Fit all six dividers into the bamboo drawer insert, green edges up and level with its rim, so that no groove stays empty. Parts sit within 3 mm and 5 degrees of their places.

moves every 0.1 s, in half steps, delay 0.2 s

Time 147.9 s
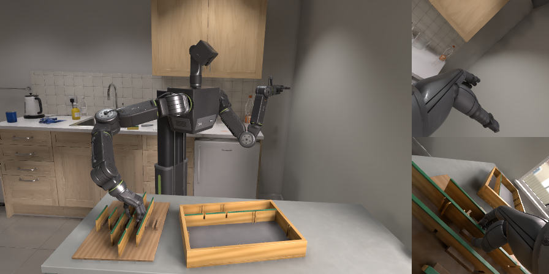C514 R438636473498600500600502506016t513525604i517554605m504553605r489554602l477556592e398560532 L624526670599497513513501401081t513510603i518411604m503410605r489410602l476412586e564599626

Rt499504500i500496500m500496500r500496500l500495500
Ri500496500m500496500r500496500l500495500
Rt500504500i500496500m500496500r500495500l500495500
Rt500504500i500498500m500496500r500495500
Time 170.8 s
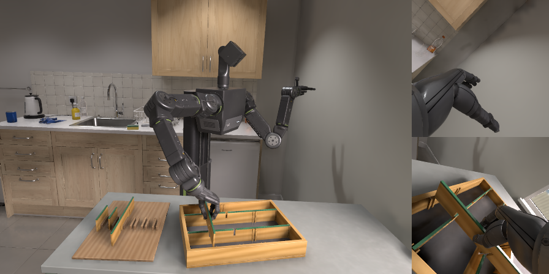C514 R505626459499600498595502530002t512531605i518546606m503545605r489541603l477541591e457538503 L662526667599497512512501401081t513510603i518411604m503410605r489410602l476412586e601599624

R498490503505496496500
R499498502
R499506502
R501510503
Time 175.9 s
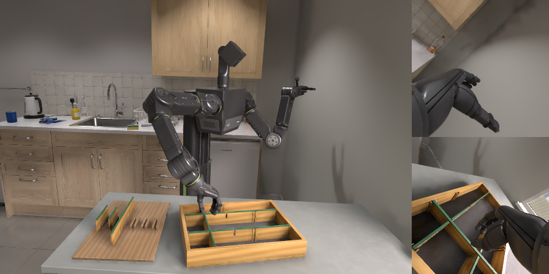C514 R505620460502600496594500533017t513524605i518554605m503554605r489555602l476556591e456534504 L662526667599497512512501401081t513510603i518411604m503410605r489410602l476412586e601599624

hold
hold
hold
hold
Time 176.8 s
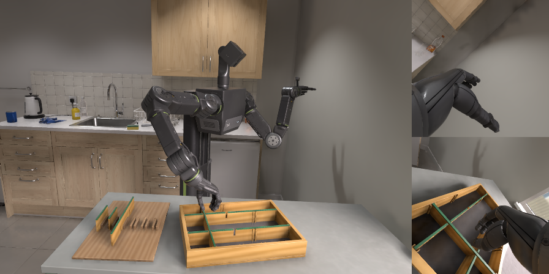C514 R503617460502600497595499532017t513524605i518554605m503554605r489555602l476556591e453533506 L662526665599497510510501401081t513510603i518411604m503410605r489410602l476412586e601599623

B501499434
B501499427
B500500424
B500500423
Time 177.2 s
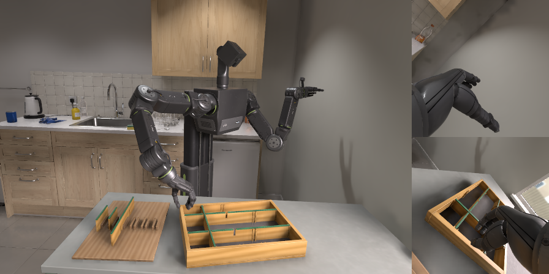C514 R479617463501600497598499518017t513524605i518554605m503554605r489555602l476556591e437533516 L667526643600497495496501400081t513510603i518411604m503410605r489410602l476412586e600599610

B500500426
B501499432
B500499442
B500499453
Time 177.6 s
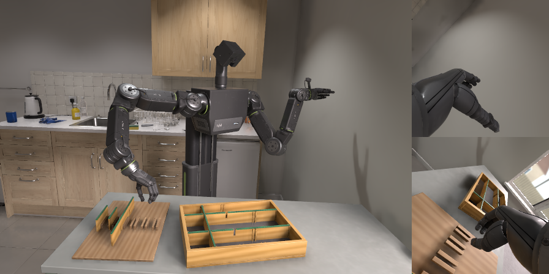C514 R446617474501600496600499496017t513524605i518554605m503554605r489555602l476556591e416533535 L668526609597497474474500403081t513510603i518411604m503410605r489410602l476412586e596599591

B500500467
B501500482
hold
hold
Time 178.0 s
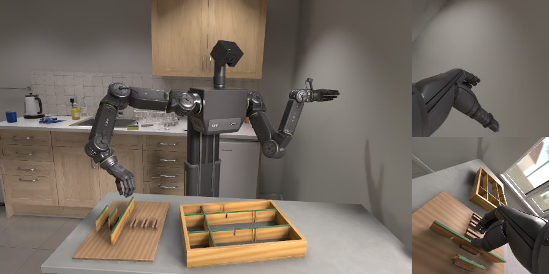C514 R426617484500600496598499482017t513524605i518554605m503554605r489555602l476556591e405533549 L665526587592497461461501408081t513510603i518411604m503410605r489410602l476412586e591599580

hold
hold
R498496503
R490482497492496502500
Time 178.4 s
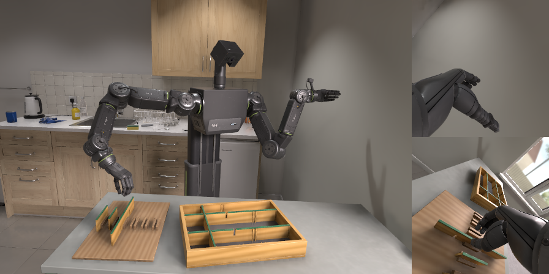C514 R425617485500600496598499481017t513524605i518554605m503554605r489555602l476556591e405533550 L665526585592497460460501408081t513510603i518411604m503410605r489410602l476412586e591599579

R480466491481492505500
R464460482467484509500
R452464476457480511500
R441486470450476511500
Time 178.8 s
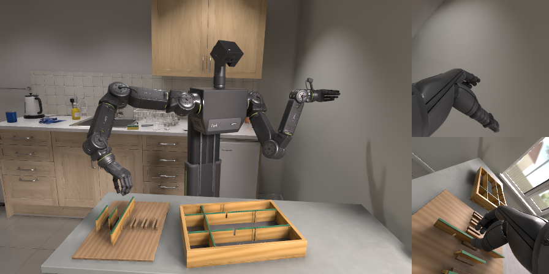C514 R424616484499600493598500483017t513524605i518554605m503554605r489555602l476556591e405532551 L665526585592497460460501408081t513510603i518411604m503410605r489410602l476412586e591599579

R436514467446474511500
R438548468449474510500
R445574472454478509500
R459580479465484506500
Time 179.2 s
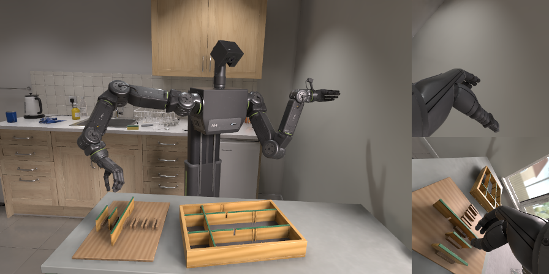C514 R416612479496595470600502494017t513524605i518554605m503554605r489555602l476556591e404532554 L665526586592497460460500408081t513510603i518411604m503410605r489410602l476412586e591599579

R473572487475490504500
R485548494485494503500
hold
hold
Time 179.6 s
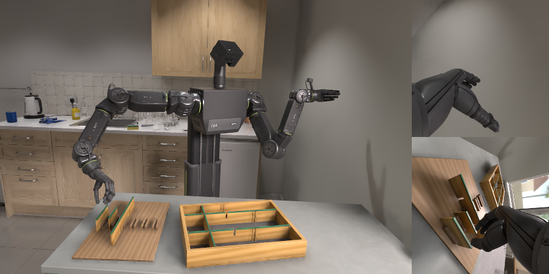C514 R408623474498587450600505504017t513524605i518554605m503554605r489555602l476556591e404540550 L665526585592497460460501408081t513510603i518411604m503410605r489410602l476412586e591599579

R501502503
hold
hold
R506504501
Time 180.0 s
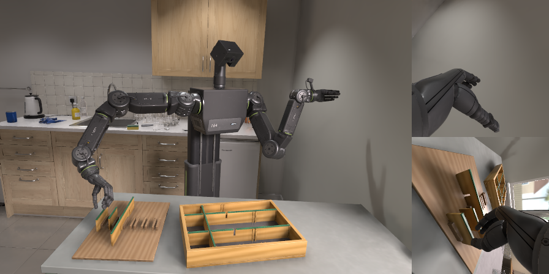C514 R407627474498585447600506505017t513524605i518554605m503554605r489555602l476556591e405542548 L665526585592497460460501408081t513510603i518411604m503410605r489410602l476412586e591599579

R509508500
R509516500
R506524501
R503534504
R501542503
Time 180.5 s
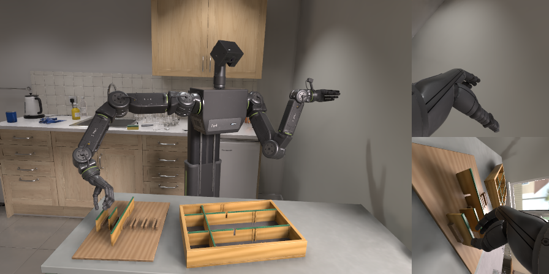C514 R408628473498585447600506505017t513524605i518554605m503554605r489555602l476556591e405543548 L665526585592497460460501408081t513510603i518411604m503410605r489410602l476412586e591599579

R501540503
R501536503
R501524503
R501514503
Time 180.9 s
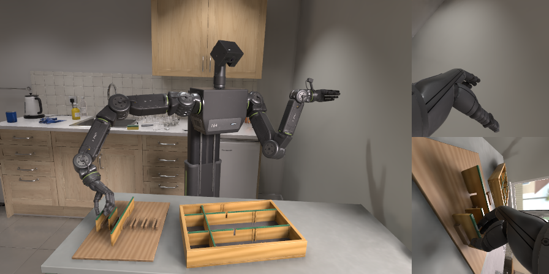C514 R408634473498585447600505505017t513524605i518554605m503554605r489555602l476556591e406546545 L665526585592497460460501408081t513510603i518411604m503410605r489410602l476412586e591599579

hold
R503504502
hold
Rt500504499i500498500m501498500r500497500l500497500
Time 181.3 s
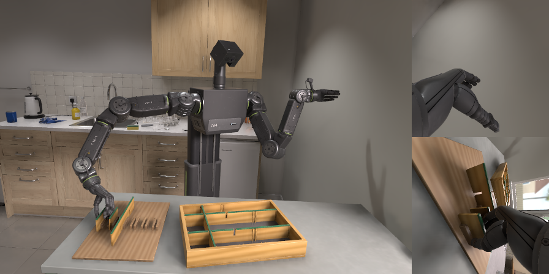C514 R408637473498585447600505504017t513524605i518554605m503553605r489555602l476556591e407548544 L665526586592497460460500408081t513510603i518411604m503410605r489410602l476412586e591599579

Rt500507499i500496500m501496500r500495500l500495500
Rm500496500r500495500
Rt500504500i500496500m500496500r500494500l500496500
Rt500503500i499500500m500496500r500494500l500496500
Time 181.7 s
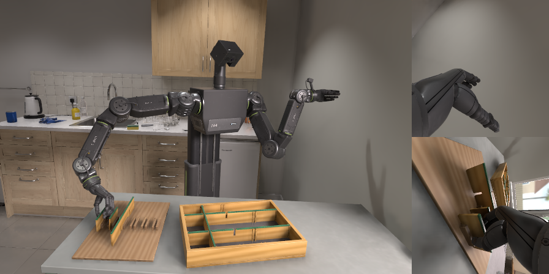C514 R408637473498585447600505504009t513529604i518551605m503549605r489551602l476552591e407548543 L665526585592497460460500408081t513510603i518411604m503410605r489410602l476412586e591599579

Rt500503501i500501500m500496501r500494500l500496500
Rt500499500m500498500r500495500l500495500
Rt500503498i500497499m500500499r500498500
Rt501506497i500496499
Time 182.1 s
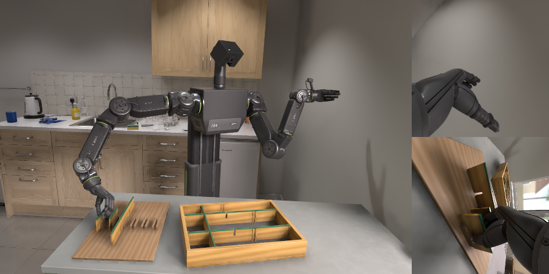C514 R409637473498585447600505505005t513531605i518550605m503545606r489544603l476547591e407548543 L665526585592497460460501408081t513510603i518411604m503410605r489410602l476412586e591599579

R501496503t501507498r500499499
R499492502m500499500
R499482502t500505499r501497499
R501466503t500504499r501498499
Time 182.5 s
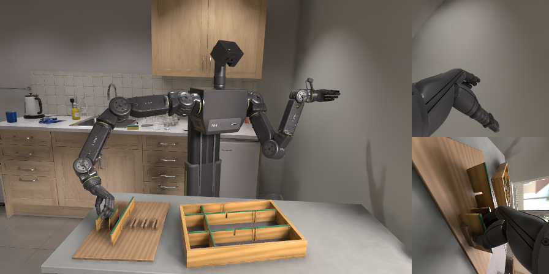C514 R409637473498585447600506505004t513532604i518550605m503546605r489544603l476544591e407548543 L665526585592497460460501408081t513510603i518411604m503410605r489410602l476412586e591599579

R500446504t500503499
R503430504
R501422503t500505498
R501424503500498500500t500504499r499500500
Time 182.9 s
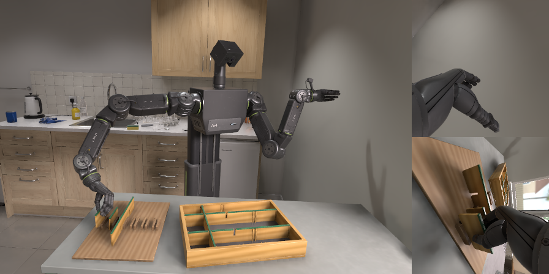C514 R408632473497585447600506504003t513532604i518548604m503546605r490543602l476544591e406546545 L665526585592497460460501408081t513510603i518411604m503410605r489410602l476412586e591599579

R501438503t499503499
R501454503
Rr501499500
R501486503
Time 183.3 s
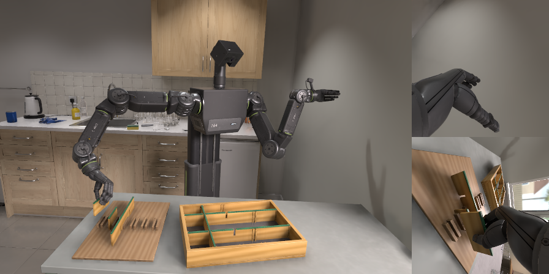C514 R408622473498585447600506505002t513532604i518548605m503546605r489543602l476544591e404540550 L665526585592497460460501408081t513510603i518411604m503410605r489410602l476412586e591599579

hold
hold
hold
R529494502
R559492501500496500500
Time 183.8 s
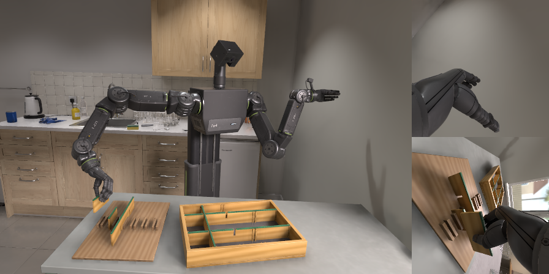C514 R408620473498585447600506505002t513532604i518548605m503546605r490543602l476544591e404538551 L665526585592497460460501408081t513510603i518411604m503410605r489410602l476412586e591599579

R601490499499494502500e497492510
R632488500499492502500
R654486499498490499500
R666488498498490499500i500498500m500498499
